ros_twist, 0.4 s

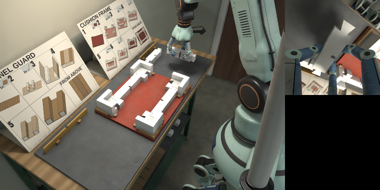R 359 -254 125, 1 -1 -100, -4 100 -1, 45, tips 0 -34 146, 25 14 145, -25 15 146. Base. Camera -5 645 782, 39 -60 -70, -85 -53 -1

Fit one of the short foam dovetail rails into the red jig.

twist: {linear: {x: 0.077, y: 0.273, z: -0.004}, angular: {x: -0.01, y: 0.01, z: -0.04}}
gripper: {position: 0.029}
thumb: {thumb_x: 0.000, thumb_y: 0.000, thumb_z: 0.000}
index: {index_x: -0.006, index_y: 0.001, index_z: -0.002}
middle: {middle_x: 0.004, middle_y: 0.004, middle_z: 0.000}
cmd_vel: {linear: {x: 0.000, y: 0.000}, angular: {z: 0.000}}
